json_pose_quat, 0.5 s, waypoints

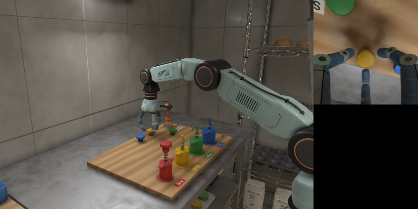R 641 -111 56, -1 0 -100, 10 99 0, 51, tips 0 -33 147, 29 17 146, -29 17 147. Base. Camera -92 721 477, 62 -74 -26, -76 -64 0
{"arm": {"position": [0.641, -0.111, 0.056], "rotation": [0.005, -0.050, -0.999, -0.001], "gripper": 0.051, "thumb": [0.000, -0.033, 0.147], "index": [0.029, 0.017, 0.146], "middle": [-0.029, 0.017, 0.147]}, "base": [0.000, 0.000, 0.000]}

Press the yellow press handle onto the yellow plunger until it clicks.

{"arm": {"position": [0.641, -0.111, 0.051], "rotation": [0.004, -0.050, -0.999, -0.001], "gripper": 0.046, "thumb": [0.000, -0.028, 0.147], "index": [0.026, 0.015, 0.147], "middle": [-0.025, 0.014, 0.147]}}
